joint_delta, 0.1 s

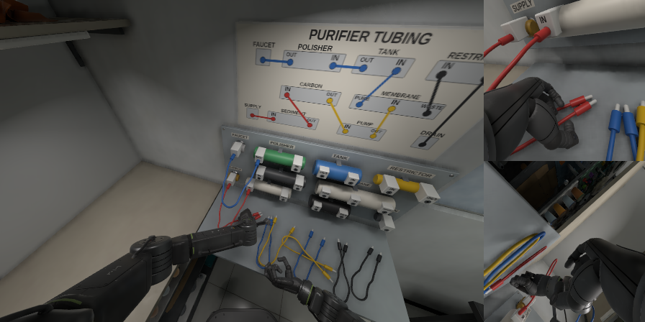R joints -26 41 -34 104 163 -23 110, 312 -114 85, 95 30 -6, -30 92 -24, 15, tips 14 20 91, 14 58 91, 6 37 62, -8 34 55, -18 32 50. L joints 37 9 -85 72 -6 -60 123, 495 -55 20, 18 -38 -91, -90 -43 0, 15, tips 14 -20 91, 14 -59 92, 5 -37 62, -8 -34 55, -18 -33 50. Torso joints 851. Base. Head 0 44. Camera 135 -1 746, 72 0 -69, 0 -100 0

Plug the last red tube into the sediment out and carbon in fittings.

R500500500500500500500501t500500500i500500500m500500500l500500500 L493442501420495479505501t500500500i500499500m500500500r500500500l500500500 B500500500 E500500
